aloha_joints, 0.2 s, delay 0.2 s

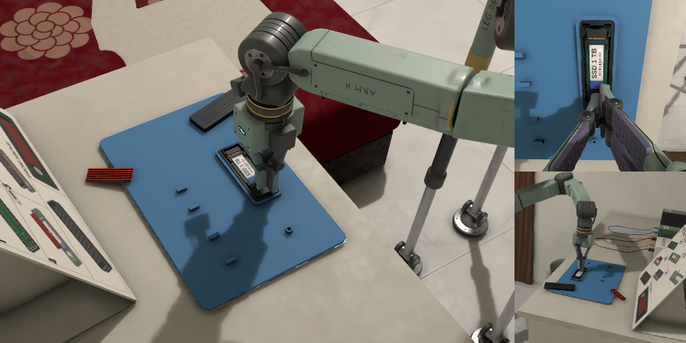R joints -45 108 90 114 74 82 28, 659 -104 797, 1 0 -100, -99 11 -1, 0. Torso joints 549. Camera 1119 429 1628, -42 -50 -76, -79 61 3
[-0.783, 1.890, 1.574, 1.992, 1.286, 1.436, 0.485, 0.00, 0.549]

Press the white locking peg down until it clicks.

[-0.781, 1.887, 1.578, 1.990, 1.284, 1.436, 0.488, 0.00, 0.548]
